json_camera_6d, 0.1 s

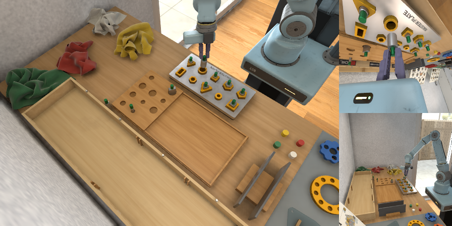R 132 -212 834, 8 77 64, 99 -12 1, 11. Base. Camera 737, -3 -50 -87
{"arm": {"position": [0.132, -0.212, 0.834], "rotation": [-0.085, -0.632, 0.770, 0.993, -0.117, 0.014], "gripper": 0.011}, "base": [0.000, 0.000, 0.000]}

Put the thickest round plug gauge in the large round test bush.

{"arm": {"position": [0.134, -0.205, 0.850], "rotation": [-0.088, -0.636, 0.767, 0.993, -0.113, 0.020], "gripper": 0.000}, "base": [0.000, 0.000, 0.000]}
